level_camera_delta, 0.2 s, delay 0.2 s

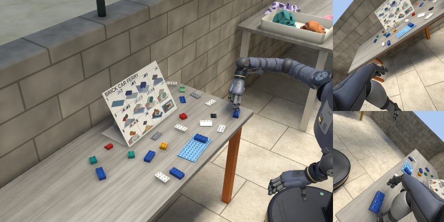R 391 1103 1647, 0 100 0, -33 0 -94, 81, tips 15 -1 125, 24 95 125, 6 94 125, -10 40 66, -21 39 60. L 449 1013 922, 0 100 0, 91 0 -42, 96, tips 15 12 123, 21 -106 124, 4 -106 125, -13 -107 122, -28 -104 102. Base. Camera 1177, 0 57 82, 100 0 0

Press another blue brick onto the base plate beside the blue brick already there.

R501541501500499498501t500500500i500500500m500500500r500500500l500500500 L500500500
